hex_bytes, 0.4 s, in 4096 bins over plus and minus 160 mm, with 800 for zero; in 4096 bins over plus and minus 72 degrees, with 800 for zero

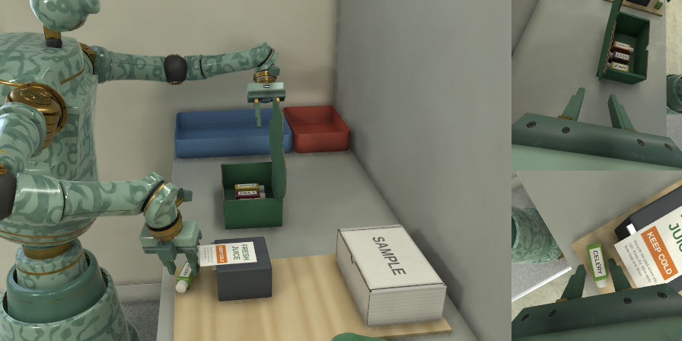R -160 665 956, 17 95 27, 98 -12 -18, 42. L 31 551 1524, 6 82 -57, -100 0 -10, 44. Base. Camera 714, 0 42 91, 100 1 0

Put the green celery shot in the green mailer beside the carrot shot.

7E280387F8008008009F58008008008008008009AB800800800
